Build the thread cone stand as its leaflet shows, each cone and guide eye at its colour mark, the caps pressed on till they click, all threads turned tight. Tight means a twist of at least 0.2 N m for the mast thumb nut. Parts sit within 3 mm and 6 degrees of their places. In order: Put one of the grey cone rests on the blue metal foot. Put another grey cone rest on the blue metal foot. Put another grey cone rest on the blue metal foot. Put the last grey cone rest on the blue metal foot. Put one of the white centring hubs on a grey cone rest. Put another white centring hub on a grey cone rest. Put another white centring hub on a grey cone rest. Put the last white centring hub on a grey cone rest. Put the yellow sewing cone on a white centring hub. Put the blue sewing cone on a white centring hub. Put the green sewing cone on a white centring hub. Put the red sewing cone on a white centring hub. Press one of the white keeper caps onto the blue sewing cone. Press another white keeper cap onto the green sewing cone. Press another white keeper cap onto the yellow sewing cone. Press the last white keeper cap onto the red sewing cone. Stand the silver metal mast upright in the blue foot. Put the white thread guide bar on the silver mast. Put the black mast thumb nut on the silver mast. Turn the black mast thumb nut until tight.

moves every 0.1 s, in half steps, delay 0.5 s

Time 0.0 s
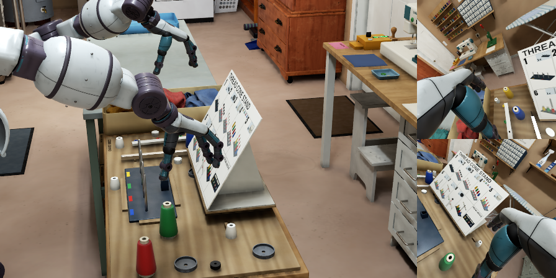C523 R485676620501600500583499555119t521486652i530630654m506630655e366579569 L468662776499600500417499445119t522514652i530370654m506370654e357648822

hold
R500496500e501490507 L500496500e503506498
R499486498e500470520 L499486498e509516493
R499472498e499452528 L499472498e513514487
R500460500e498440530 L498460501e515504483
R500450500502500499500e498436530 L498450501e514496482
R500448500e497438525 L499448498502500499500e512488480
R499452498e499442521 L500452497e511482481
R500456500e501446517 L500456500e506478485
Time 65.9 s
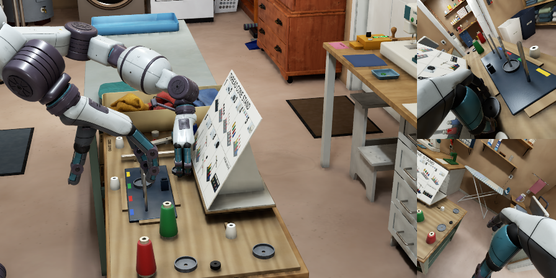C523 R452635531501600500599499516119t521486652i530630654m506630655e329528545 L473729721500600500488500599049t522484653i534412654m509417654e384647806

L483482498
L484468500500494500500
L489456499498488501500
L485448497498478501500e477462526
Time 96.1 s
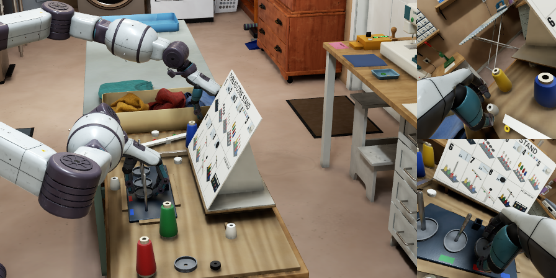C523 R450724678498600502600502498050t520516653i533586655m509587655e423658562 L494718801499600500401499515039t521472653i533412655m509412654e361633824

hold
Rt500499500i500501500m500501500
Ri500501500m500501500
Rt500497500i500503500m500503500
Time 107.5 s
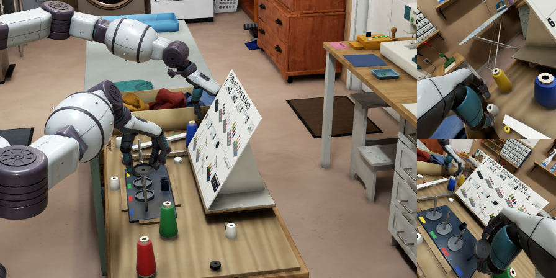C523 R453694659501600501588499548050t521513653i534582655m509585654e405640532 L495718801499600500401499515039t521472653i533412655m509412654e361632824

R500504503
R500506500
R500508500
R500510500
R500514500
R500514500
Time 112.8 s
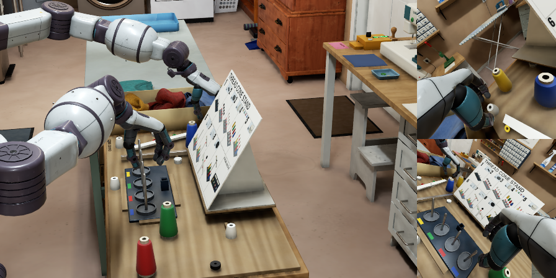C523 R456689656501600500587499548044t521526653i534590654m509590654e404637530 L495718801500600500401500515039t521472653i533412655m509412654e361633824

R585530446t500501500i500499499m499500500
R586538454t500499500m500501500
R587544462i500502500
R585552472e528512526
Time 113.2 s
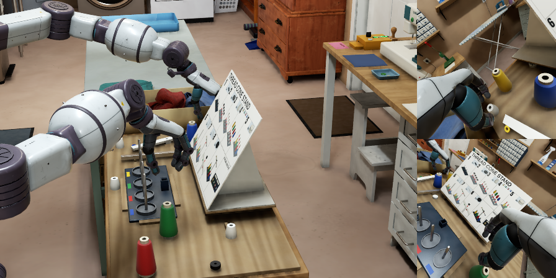C523 R471688642500600500587499549040t521527653i534588654m509588654e398636524 L494718801500600500401500515039t521472653i533412655m509412654e361633824

R582558482499500498500e533514533
R572564492
R558568500499500498500
R534564504
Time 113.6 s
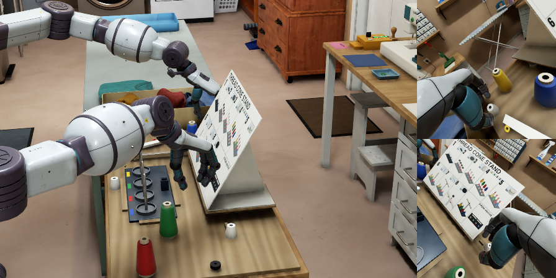C523 R489694630500600501587500549037t521530653i534587654m509587654e398637524 L494718801499600500401500515039t521472653i533412655m509412654e361632824

R514546505
R502524503
hold
hold
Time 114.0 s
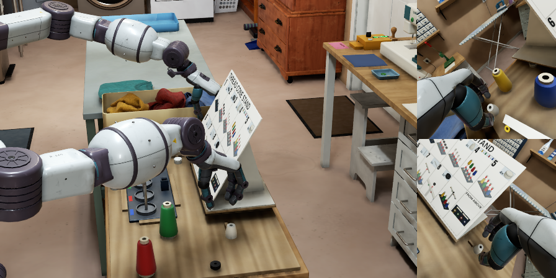C523 R506706626500600500587500549039t521528653i534588654m509588654e404640530 L495718801500600500401500515039t521472653i533412655m509412654e361632824

hold
R500502500
hold
R500502500
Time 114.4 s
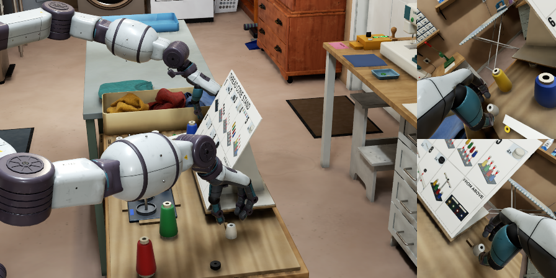C523 R511716626500600500587500549039t521528653i534588654m509588654e407645534 L495718801499600500401499515039t521472653i533412655m509412654e361633824

R498510501500502500500
R498522501
R498534501
R500538500
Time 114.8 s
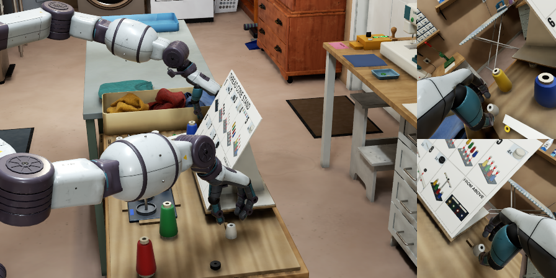C523 R511716626500600500587500549039t521528653i534588654m509588654e407645534 L495718801499600500401499515039t521472653i533412655m509412654e361633824

R500532500
R499522498e501502502
R500510500
hold
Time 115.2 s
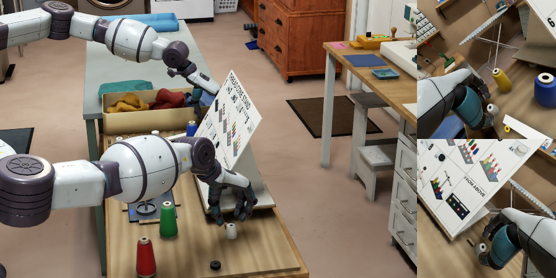C523 R510718626500600500588500548039t521528653i534588654m509588654e407646534 L494718801499600500401500515039t521472653i533412655m509412654e361633824

hold
Rt500502500i500499500m500499500
Rt500505500i500495500m500495500
hold
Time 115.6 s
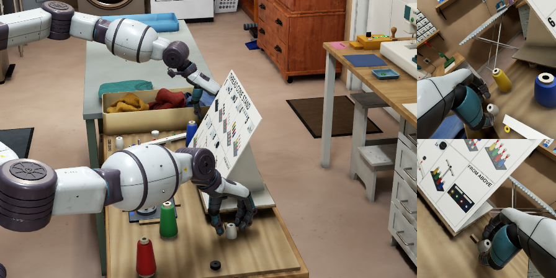C523 R510725626500600500588500548039t521528653i534588654m509588654e407649535 L495718801499600500401499515039t521472653i533412655m509412654e361633824

Rt500504500i500495500m500495500
Rt500504500i500495500m500495500
Ri500495500m500495500
Rt500503500i500495500m500495500
Rt500504500i500495500m500495500
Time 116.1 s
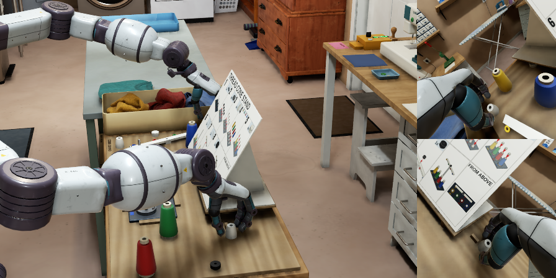C523 R511725626500600500588500548034t521531653i534585655m509586654e407648535 L495718801499600500401499515039t521472653i533412655m509412654e361633824

Rt500504500i500495500m500495500
Rt500501500i500499500m499500500
Rt500505499i500498499m500499499
Rt501510497i499497498m500497498
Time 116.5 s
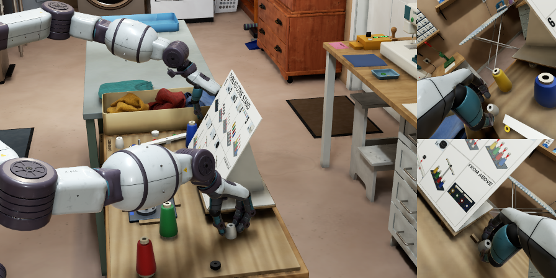C523 R511725626500600500588500548024t522535653i534579655m509579654e407648535 L495718801499600500401499515039t521472653i533412655m509412654e361633824

Rt501512497i499495498m500495498
hold
Rt501511497i499494499m499493498
hold
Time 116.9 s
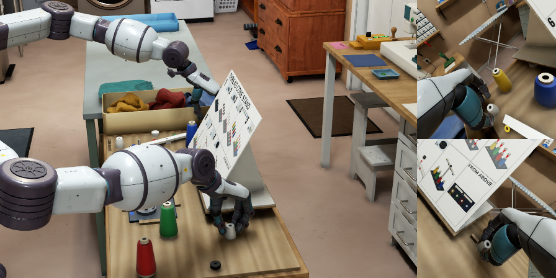C523 R511725626500600500588500548021t522536654i534577655m509577655e407648535 L494718801499600500401499515039t521472653i533412655m509412654e361633824

hold
R496474498
R490446497
R470420498
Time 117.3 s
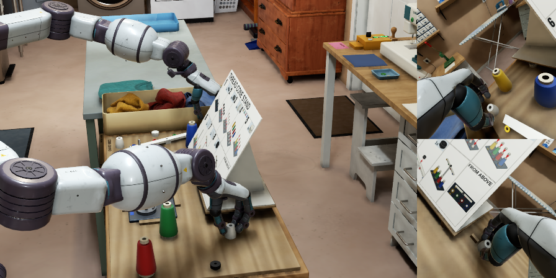C523 R511725626500600500588500548019t522538653i534577654m509577654e407648535 L494718801499600500401499515039t521472653i533412655m509412654e361633824

R448412498501500502500
R428414503e466460460
R419422513
R414430524
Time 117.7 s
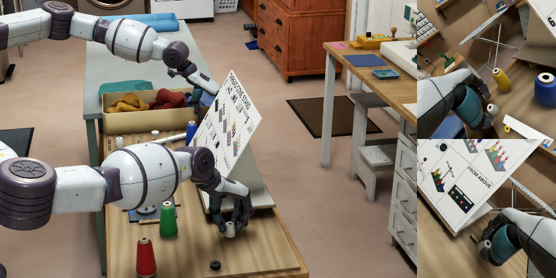C523 R510722626500600500588500548018t522538653i534577655m509577655e407648535 L495718801499600500401499515039t521472653i533412655m509412654e361633824

R412440533
R412446543
R410454550e498484497
R409460559e506480501
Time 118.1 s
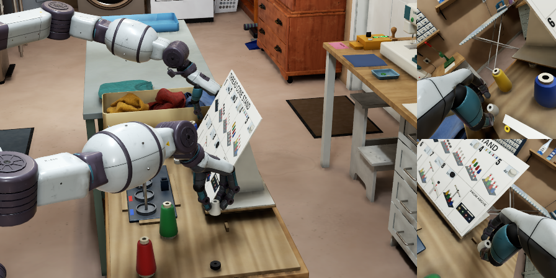C523 R498704626501600500588499548018t522538653i534577655m509577655e401641528 L494718801500600500401500515039t521472653i533412655m509412654e361632824

R411464565
R413474570
R418484574
R432502569
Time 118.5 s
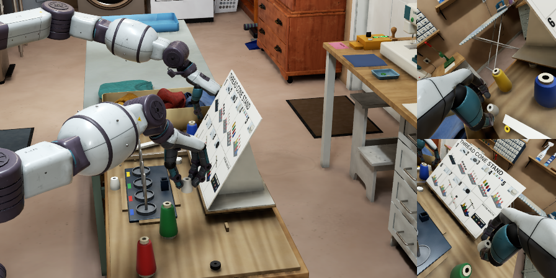C523 R480692634501600500588499548018t522538653i534577655m509577655e396637523 L495718801499600500401499515039t521472653i533412655m509412654e361632824

R446514557
R467522536
R485522517e510508513
R495516504e501500502
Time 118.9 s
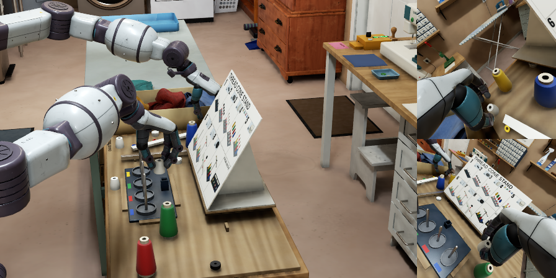C523 R461685647501600500588499548018t522538653i534577655m509577655e398634524 L494718801499600500401499515039t521472653i533412655m509412654e361633825

hold
hold
hold
Rt500510497i499493498m500494497
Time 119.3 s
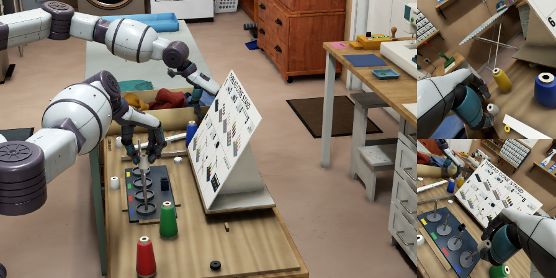C523 R452688658500600500588500548018t522538653i534577655m509577655e405637531 L495718801499600500401499515039t521472653i533412655m509412654e361633825

hold
hold
R502500499502500496500
R502502499503500495500
R500508500502500496500
